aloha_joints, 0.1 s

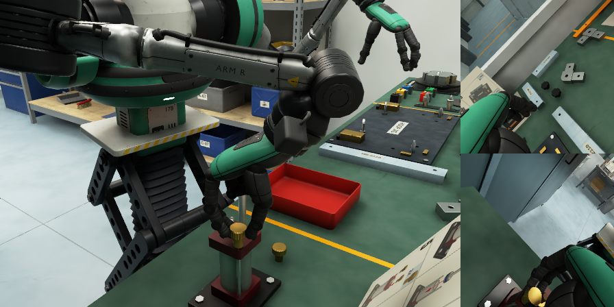R joints 102 24 -107 73 115 -114 -158, 460 -159 146, 0 0 -100, -90 -44 0, 18, tips 15 29 124, 24 62 125, 7 62 126, -10 42 56, -22 42 51. L joints -15 52 61 130 74 -103 6, 316 447 258, 1 0 -100, -100 0 -1, 96, tips 15 12 123, 21 -106 124, 4 -106 125, -12 -107 122, -28 -104 102. Torso joints 319. Base. Camera 777 -443 435, -69 60 -40, 66 75 -2
[-0.255, 0.911, 1.057, 2.274, 1.286, -1.792, 0.103, 1.00, 0.015, 0.012, 0.123, 0.021, -0.106, 0.124, 0.004, -0.106, 0.125, -0.012, -0.107, 0.122, -0.028, -0.104, 0.102, 1.781, 0.419, -1.876, 1.268, 2.012, -1.987, -2.758, 0.19, 0.015, 0.029, 0.124, 0.024, 0.062, 0.125, 0.007, 0.062, 0.126, -0.010, 0.042, 0.056, -0.022, 0.042, 0.051, 0.319, 0.000, 0.000, 0.000]

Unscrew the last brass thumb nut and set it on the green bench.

[-0.255, 0.911, 1.058, 2.275, 1.286, -1.793, 0.103, 1.00, 0.015, 0.012, 0.123, 0.021, -0.106, 0.124, 0.004, -0.106, 0.125, -0.012, -0.107, 0.122, -0.028, -0.104, 0.102, 1.780, 0.423, -1.874, 1.267, 2.019, -1.986, -2.742, 0.03, 0.015, 0.034, 0.123, 0.023, 0.060, 0.125, 0.007, 0.059, 0.125, -0.011, 0.043, 0.055, -0.021, 0.042, 0.051, 0.319, 0.000, 0.000, 0.000]
